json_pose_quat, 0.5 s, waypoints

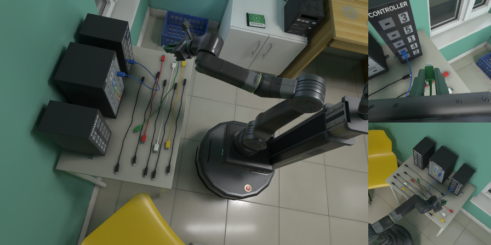R 569 -202 973, 70 -31 -64, -41 -91 0, 17. Base. Camera 486 435 1754, -4 -37 -93, -98 -17 11
{"arm": {"position": [0.569, -0.202, 0.973], "rotation": [0.088, 0.885, -0.188, 0.416], "gripper": 0.017}, "base": [0.000, 0.000, 0.000]}

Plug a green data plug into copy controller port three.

{"arm": {"position": [0.655, -0.172, 1.001], "rotation": [0.015, 0.906, -0.029, 0.423], "gripper": 0.000}}
